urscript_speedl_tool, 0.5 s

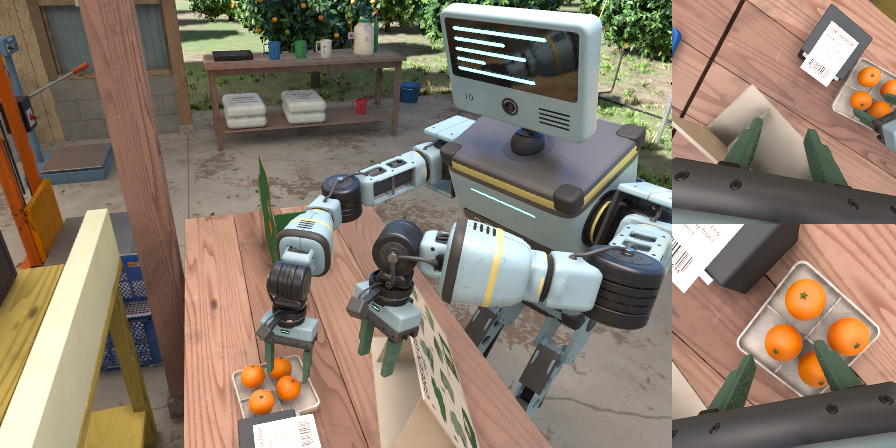R -98 756 731, -5 98 -17, -96 0 26, 69. L 70 584 591, -13 99 -11, -58 1 81, 50. Base. Camera 835, 0 48 87, 100 0 0

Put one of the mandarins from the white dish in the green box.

speedl(in_tool([-0.002, 0.001, 0.079, 0.00, 0.00, 0.00]), a=5) # right
rq_move(102) # right
speedl(in_tool([0.000, 0.000, 0.000, 0.00, 0.00, 0.00]), a=5) # left
rq_move(140) # left
set_base([0.000, 0.000, 0.000])
